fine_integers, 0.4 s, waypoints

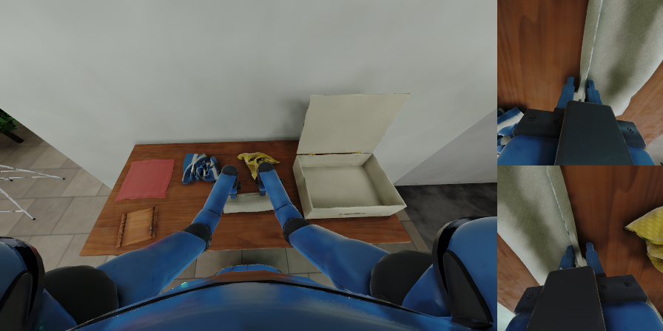R 550 -102 13, 0 0 -100, 100 0 0, 24. L 540 66 13, 0 0 -100, -100 0 0, 24. Base. Camera 103 -3 874, 60 -2 -80, -4 -100 0
55009,-10210,1346,-22149,-22236,25,2430,53990,6617,1333,22179,-22248,24,2432,0,0,0

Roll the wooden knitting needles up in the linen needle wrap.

55808,-10244,1146,-22141,-22225,31,3029,54589,6592,1133,22208,-22262,-46,3025,18,-37,-4
